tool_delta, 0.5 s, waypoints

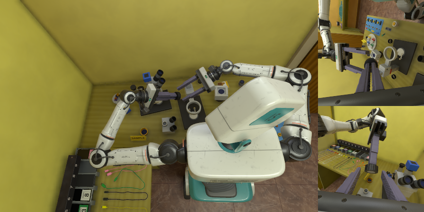R -12 869 513, -89 35 -30, -33 0 95, 65. L -60 861 497, 77 57 27, -48 81 -34, 6. Base. Camera 1240, -14 88 45, 99 16 0

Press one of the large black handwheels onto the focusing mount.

R500500523 L500500500500500500494 B500500500
